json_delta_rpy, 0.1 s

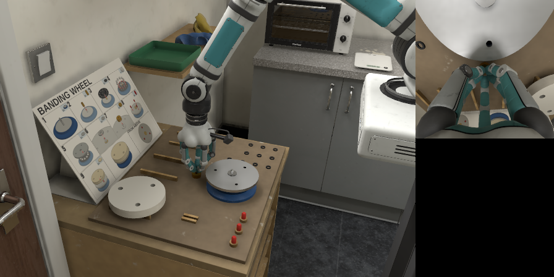R 579 86 899, 0 0 -100, 87 49 0, 8, tips 0 -12 147, 12 -4 147, 7 10 147, -7 10 147, -12 -4 147. Base. Camera 231 990 1562, 28 -81 -51, -94 -34 2

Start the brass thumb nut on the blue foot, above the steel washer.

{"arm": {"position": {"x": -0.6, "y": 0.0, "z": -0.6}, "grip": 0.03}}
